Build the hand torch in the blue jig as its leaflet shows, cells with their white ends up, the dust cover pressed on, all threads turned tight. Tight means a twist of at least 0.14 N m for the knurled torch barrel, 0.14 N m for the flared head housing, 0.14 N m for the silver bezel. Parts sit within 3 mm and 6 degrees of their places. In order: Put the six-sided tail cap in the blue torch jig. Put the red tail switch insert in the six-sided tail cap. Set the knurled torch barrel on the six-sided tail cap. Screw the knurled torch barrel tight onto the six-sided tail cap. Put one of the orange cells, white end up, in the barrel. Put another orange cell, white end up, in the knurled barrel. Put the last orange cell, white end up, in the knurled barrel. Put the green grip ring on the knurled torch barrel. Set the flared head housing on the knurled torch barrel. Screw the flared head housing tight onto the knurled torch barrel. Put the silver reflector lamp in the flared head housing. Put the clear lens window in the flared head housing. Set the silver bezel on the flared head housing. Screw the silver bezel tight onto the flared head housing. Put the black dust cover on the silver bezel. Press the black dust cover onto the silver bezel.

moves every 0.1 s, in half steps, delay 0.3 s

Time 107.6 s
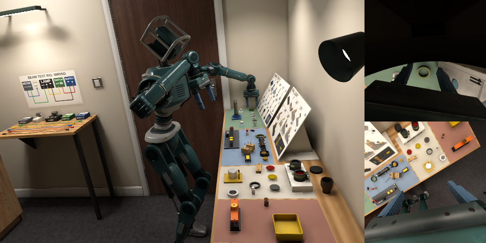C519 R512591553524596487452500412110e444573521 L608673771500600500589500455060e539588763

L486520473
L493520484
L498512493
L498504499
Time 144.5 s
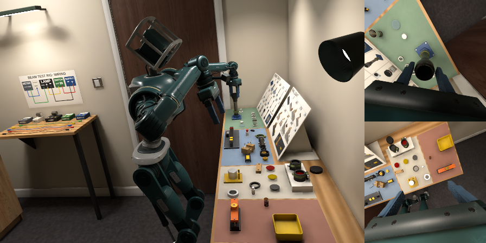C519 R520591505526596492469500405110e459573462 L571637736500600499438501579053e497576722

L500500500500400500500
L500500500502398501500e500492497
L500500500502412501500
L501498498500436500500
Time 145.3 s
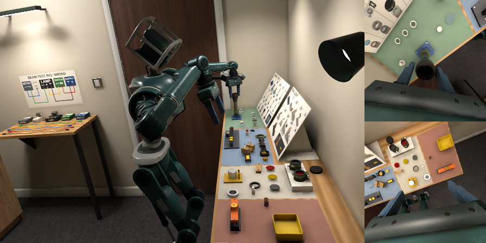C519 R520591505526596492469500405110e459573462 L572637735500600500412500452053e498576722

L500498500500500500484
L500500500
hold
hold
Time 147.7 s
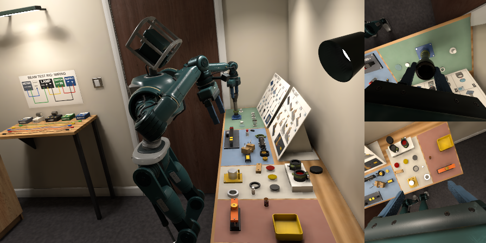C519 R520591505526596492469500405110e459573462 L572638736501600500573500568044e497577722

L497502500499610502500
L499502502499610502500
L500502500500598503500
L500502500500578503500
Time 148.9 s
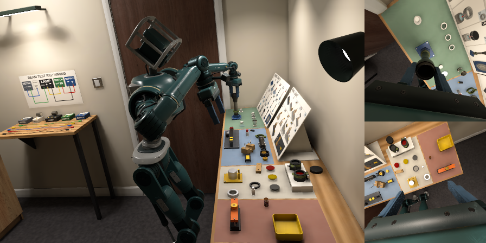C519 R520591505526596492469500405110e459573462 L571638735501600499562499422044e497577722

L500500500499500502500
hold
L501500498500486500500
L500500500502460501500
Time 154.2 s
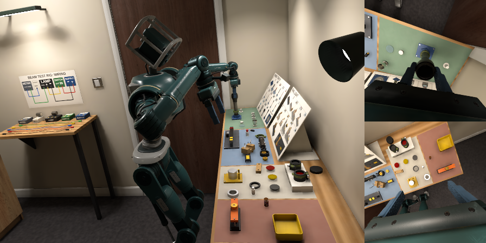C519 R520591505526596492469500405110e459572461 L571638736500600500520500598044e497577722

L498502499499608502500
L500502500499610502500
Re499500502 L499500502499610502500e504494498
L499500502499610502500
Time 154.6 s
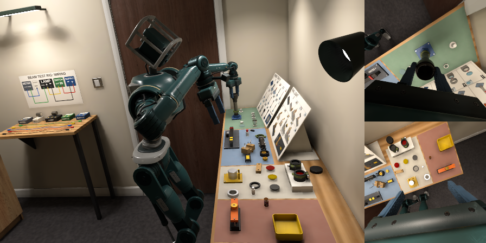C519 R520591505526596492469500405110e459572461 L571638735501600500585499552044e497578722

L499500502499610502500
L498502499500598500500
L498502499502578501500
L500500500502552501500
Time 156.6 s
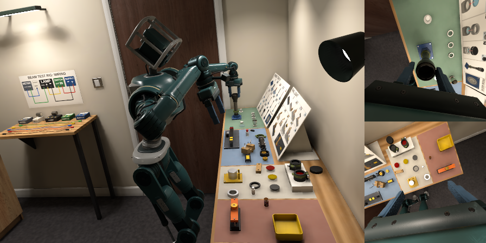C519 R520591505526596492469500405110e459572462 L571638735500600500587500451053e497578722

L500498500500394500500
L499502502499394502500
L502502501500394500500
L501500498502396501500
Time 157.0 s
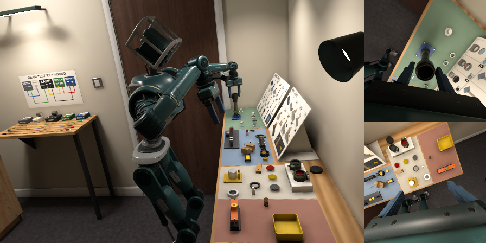C519 R520591505526596492469500405110e459572462 L571638735500600499596500527053e497577722

L498500499502396501500
L500500500500394500500
L500500500500394500500
Re500502500 L500500500502394501500e501494498
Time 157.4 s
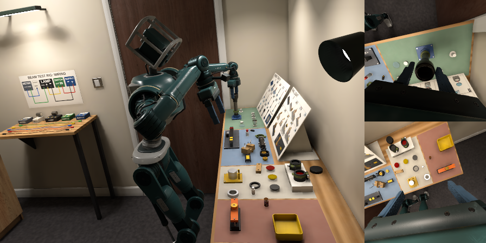C519 R520591505526596492469500405110e459572461 L571638735500600499548501587053e497578722

L500500500502396501500
L500498500500396500500
L500500500500394500500
L500500500500394500500
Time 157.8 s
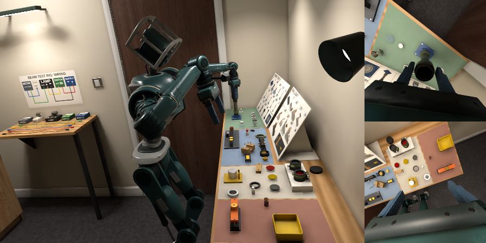C519 R520591505526596492469500405110e459572461 L571638736500600500471500596053e497577722

L500500500502394501500
L500500500502394501500
L500500500500394500500
L500500500500396500500e501494498
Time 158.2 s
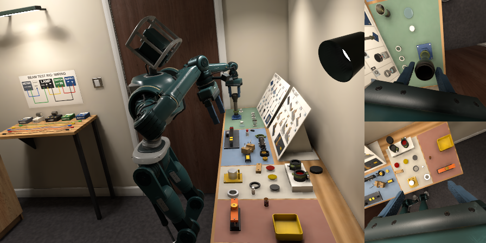C519 R520591505526596492469500405110e459572462 L571638735500600499411501546053e497578722

Re504504501 L500500500500396500500
L500500500500408500500
L499500502499434502500
L500500500500462500500
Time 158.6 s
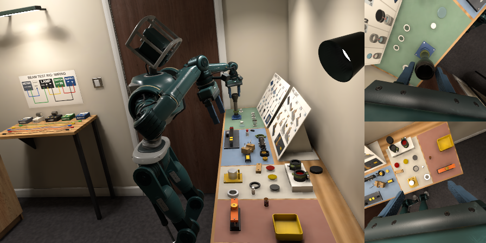C519 R520591505526596492469500405110e459572461 L571638735500600500405500469053e497577722

L500500500500484500500
L500500500
hold
L500500500500502500484
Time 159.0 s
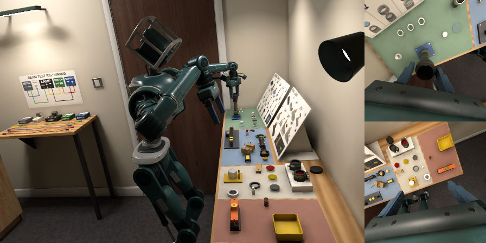C519 R520591505526596492469500405110e459573462 L571638735500600499426500432053e497578722

L500500500
hold
hold
L500500500500514500500e500494497
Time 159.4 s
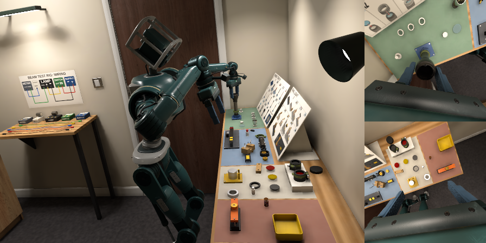C519 R520591505526596492469500405110e459573462 L571638736500600499426500432045e497578722

L500500500500540500493
L500500500500566500504
L500500500500588500500
L500500500500598500500
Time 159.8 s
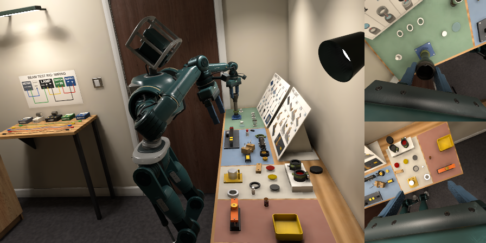C519 R520591505526596492469500405110e459573462 L571638736500600499421500439044e497577722

L500500500500602500500
L498500499500602500500
L498500499498602499500
L500500500497602500500e501494496
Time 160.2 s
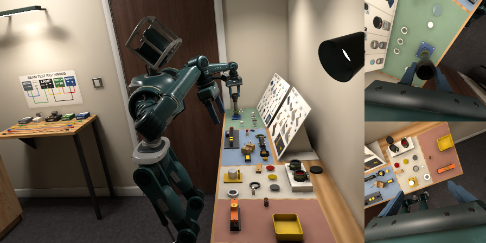C519 R520591505526596492469500405110e459573462 L571638736500600500400500500044e497577722

L500500500499602502500
L500500500500602500500
L498500499500602500500
L498500499498602499500
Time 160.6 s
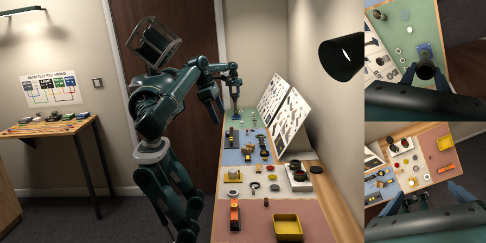C519 R520591505526596492469500405110e459573462 L571638736500600499428500570044e497577722

L498500499497602500500
L498500499499602502500
L498500499499602502500
L497500500497602500500
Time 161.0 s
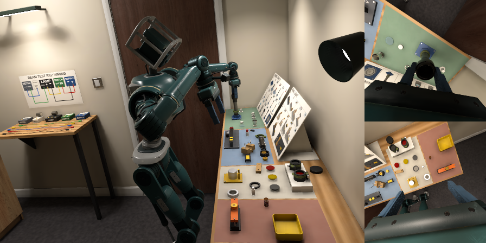C519 R520591505526596492469500405110e459573462 L571638736501600500497500600044e497578722

L497500500497602500500
L498500499499602502500e504494495
L498500499499602502500
L498500499499602502500
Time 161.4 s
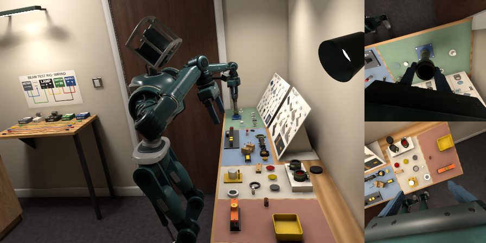C519 R520591505526596492469500405110e459573462 L571638736501600500568500574044e497578722

L498500499499602502500
L498500499500596503500
L499500502500584503500
L499500502499570502500
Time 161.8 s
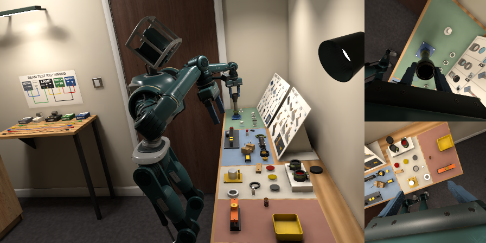C519 R520591505526596492469500405110e459573462 L572638735501600499600499506044e497578722

L499500502499554502500
L497500500502540501500
L498500499502530501500
L500500500502520501500
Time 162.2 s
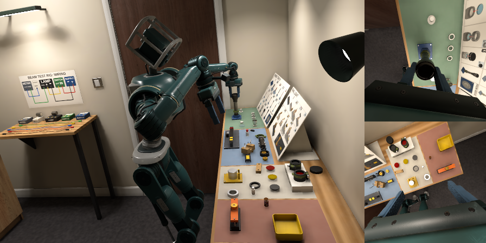C519 R520591505526596492469500405110e459573462 L572638735501600499586499450044e497578722

L500500500500492500500
hold
hold
hold
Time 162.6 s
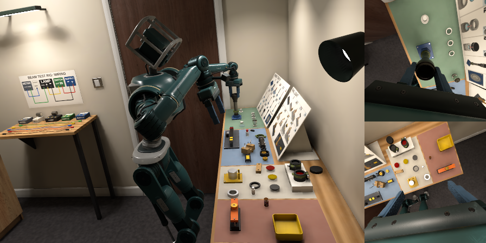C519 R520591505526596492469500405110e459573462 L571638736500600500578499437045e497578722

hold
L500500500500500500512
hold
hold
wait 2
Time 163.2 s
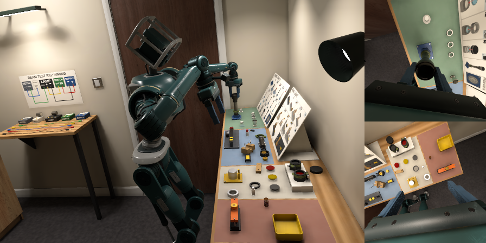C519 R520591505526596492469500405110e459573462 L571638735501600500581499441048e497578722

hold
L500474500
L501448498500498500500
L502448491502488501500
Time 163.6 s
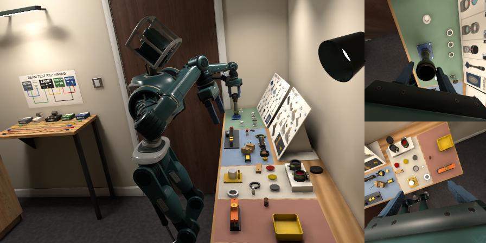C519 R520591505526596492469500405110e459573462 L571638736501600499581499441056e497578722

L508462478502478501495
L521484450500462500500
L531506424500448500500
L535526409499438502500
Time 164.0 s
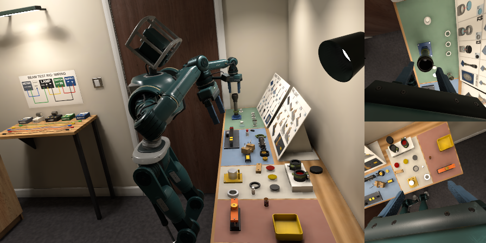C519 R519591505526596492469500405110e459573462 L572629734500600500584500446056e497577722

L536540405499434502500
L535552406500432500500
L532558409500430500500e540500474
L531564414500430500500
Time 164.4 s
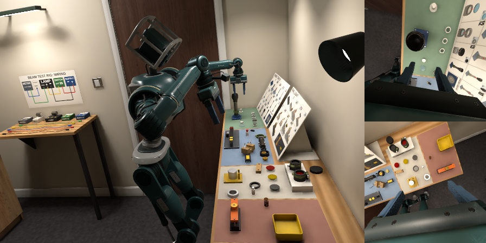C519 R520591505526596492469500405110e459573462 L578632717500600500599500484051e502576720

L532570419501430498500
L527584431500432500500
L522586443498434499500
L514576462498444499500
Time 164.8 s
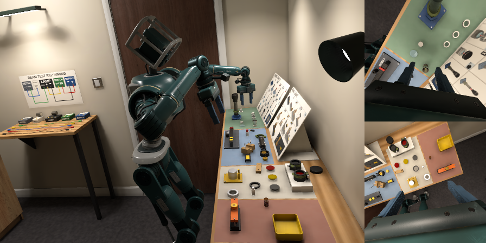C519 R520591505526596492469500405110e459573462 L586645698499600500594500535051e512577714

L507560482501460498500
L502534494501478498500
hold
hold
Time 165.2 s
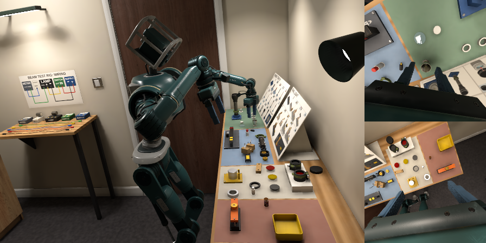C519 R520591505526596492469500405110e459573462 L590662687499600500569501572051e521583707

hold
L513508498
L521516494
L516522493
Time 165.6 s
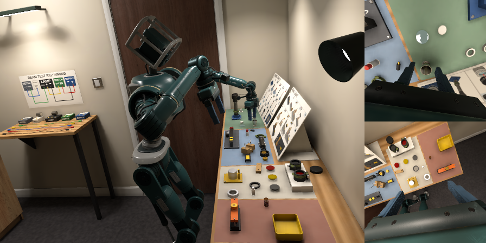C519 R520591505526596492469500405110e459573462 L590665687500600500565500576051e522585706

L508518499
L503510500
L500504500
hold
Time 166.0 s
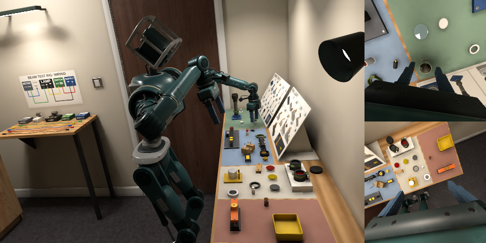C519 R520591505526596492469500405110e459573462 L593669686500600500565500576051e524586702

L500500500500500500474
hold
hold
hold
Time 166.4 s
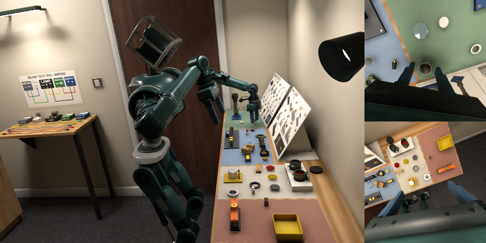C519 R520591505526596492469500405110e459573462 L593670686500600500565500576050e525587702

hold
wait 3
L500468503500490500500
L498432506500476500500
L491404516500458500500
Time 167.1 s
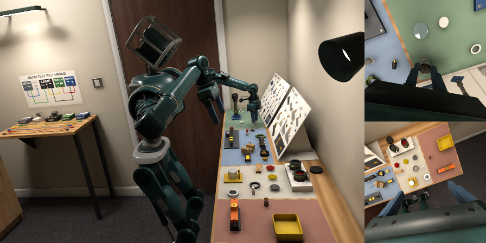C519 R520591505526596492469500405110e459573462 L593669686500600500565500576029e525587702

L484392528500446500500
L475392545499440502500e459458536
L466400558499438502500e452464538
L459412573499438502500e445478540
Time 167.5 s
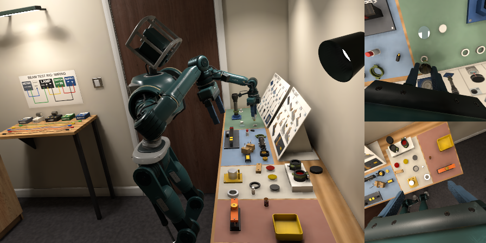C519 R520591505526596492469500405110e459573462 L592657687500600500550500586029e522582706

L453424583502440501500e445484537
L449436591502440501500
L447448594502438501500
L446460598500438503500
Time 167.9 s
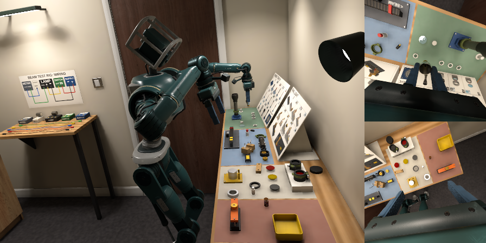C519 R520591505526596492469500405110e459573462 L586635700501600499506501600029e511575714

L447472597499442502500
L458488577500456500500
L473504550502470501500
L488506524502484501500
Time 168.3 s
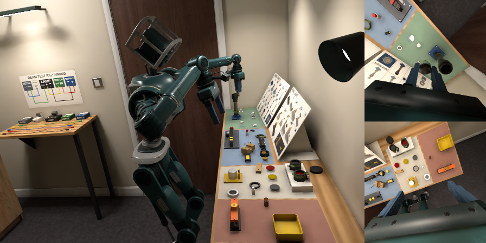C519 R520591505526596492469500405110e459573462 L574623720500600499461500592029e499574721

L496502507
L500500500
hold
hold
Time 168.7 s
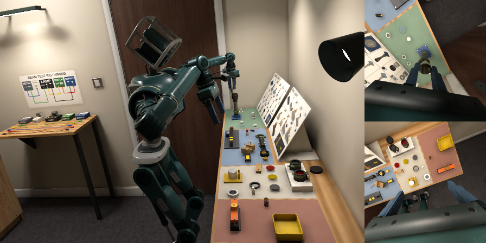C519 R520591505526596492469500405110e459573462 L567622732500600499439501579029e493576724

hold
hold
L501500498
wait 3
L502500501
L505500504
